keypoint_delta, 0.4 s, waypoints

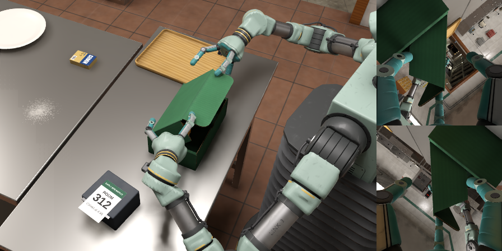R 98 972 1031, -63 35 -69, 77 19 -61, 116, tips 0 -66 147, 57 33 146, -57 33 146. L -12 971 798, 12 34 93, -96 -20 19, 115, tips 0 66 147, 56 -32 147, -57 -34 146. Base. Camera 2019, 2 77 64, 100 -3 0

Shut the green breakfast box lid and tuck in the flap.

R530528487505519510494518511t500500500i499500500m503501500 L530528486486515492495519496t500500500i501499500m501500501 B500500500
